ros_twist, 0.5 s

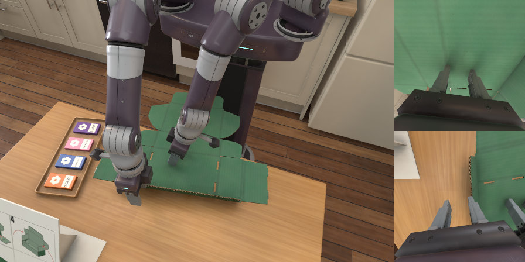R 563 -86 81, 5 1 -100, -98 -21 -5, 41. L 380 -60 18, 1 -29 -96, 100 2 0, 44. Base. Camera 813 163 741, -59 -21 -78, -35 94 1

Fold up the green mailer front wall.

right_twist: {linear: {x: -0.088, y: -0.019, z: -0.024}, angular: {x: 0.00, y: 0.01, z: -0.01}}
right_gripper: {position: 0.044}
left_twist: {linear: {x: 0.000, y: 0.000, z: 0.000}, angular: {x: 0.00, y: 0.00, z: 0.00}}
left_gripper: {position: 0.044}
cmd_vel: {linear: {x: 0.000, y: 0.000}, angular: {z: 0.000}}
